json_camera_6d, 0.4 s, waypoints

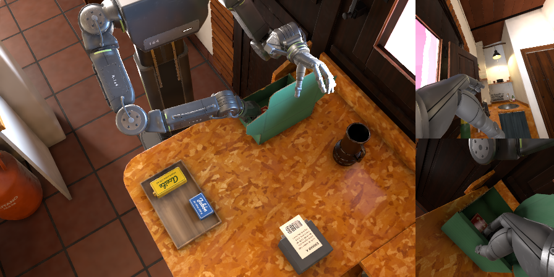R 148 -70 1424, 10 54 83, 83 -51 23, 6, tips 13 27 105, 18 46 105, 4 45 106, -11 46 102, -23 44 92. L 278 -126 1080, 2 100 -2, -54 3 84, 81, tips 13 10 103, 18 -89 104, 3 -90 105, -11 -90 102, -24 -88 86. Base. Camera 1307, -5 -46 -89
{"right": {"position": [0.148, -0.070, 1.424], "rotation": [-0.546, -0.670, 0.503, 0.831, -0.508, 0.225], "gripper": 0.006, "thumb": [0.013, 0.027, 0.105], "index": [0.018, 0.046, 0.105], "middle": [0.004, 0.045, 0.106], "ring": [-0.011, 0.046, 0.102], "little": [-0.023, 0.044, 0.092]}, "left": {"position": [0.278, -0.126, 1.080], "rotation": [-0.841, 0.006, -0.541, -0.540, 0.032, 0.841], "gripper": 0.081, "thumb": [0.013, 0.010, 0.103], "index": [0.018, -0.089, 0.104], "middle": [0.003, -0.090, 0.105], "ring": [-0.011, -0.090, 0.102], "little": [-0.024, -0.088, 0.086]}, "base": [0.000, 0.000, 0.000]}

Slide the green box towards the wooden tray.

{"right": {"position": [0.049, -0.012, 1.399], "rotation": [-0.533, -0.677, 0.508, 0.839, -0.498, 0.218], "gripper": 0.000, "thumb": [0.012, 0.036, 0.102], "index": [0.017, 0.042, 0.104], "middle": [0.004, 0.041, 0.103], "ring": [-0.011, 0.045, 0.102], "little": [-0.023, 0.043, 0.092]}, "left": {"position": [0.278, -0.126, 1.080], "rotation": [-0.842, 0.007, -0.540, -0.539, 0.032, 0.841], "gripper": 0.081, "thumb": [0.013, 0.010, 0.103], "index": [0.018, -0.089, 0.104], "middle": [0.003, -0.090, 0.105], "ring": [-0.011, -0.090, 0.102], "little": [-0.024, -0.088, 0.086]}, "base": [0.000, 0.000, 0.000]}
